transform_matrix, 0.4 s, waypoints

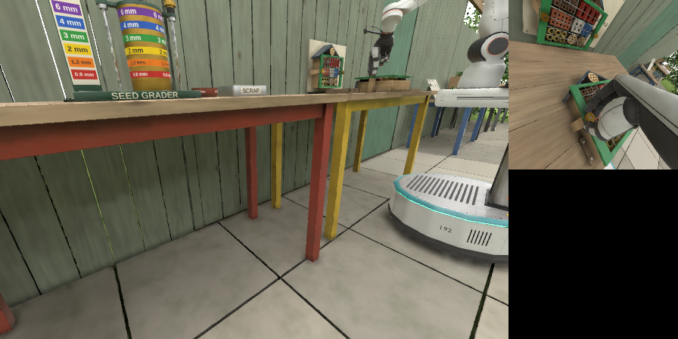R 525 100 916, 2 -3 -100, 50 -87 3, 20, tips 21 45 177, 34 85 178, 9 86 179, -14 57 94, -30 55 85. Base. Camera -27 1587 807, 70 -63 -33, -67 -74 -2
matrix: 0.866 0.500 0.019 0.525 0.500 -0.865 -0.027 0.100 0.002 0.033 -0.999 0.916; gripper: 0.020; thumb: 0.021 0.045 0.177; index: 0.034 0.085 0.178; middle: 0.009 0.086 0.179; ring: -0.014 0.057 0.094; little: -0.030 0.055 0.085
base: 0.000 0.000 0.000

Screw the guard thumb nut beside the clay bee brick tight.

matrix: 0.930 0.367 0.015 0.525 0.367 -0.930 -0.026 0.100 0.004 0.030 -1.000 0.917; gripper: 0.002; thumb: 0.024 0.072 0.168; index: 0.032 0.074 0.174; middle: 0.008 0.075 0.173; ring: -0.014 0.057 0.087; little: -0.029 0.057 0.078
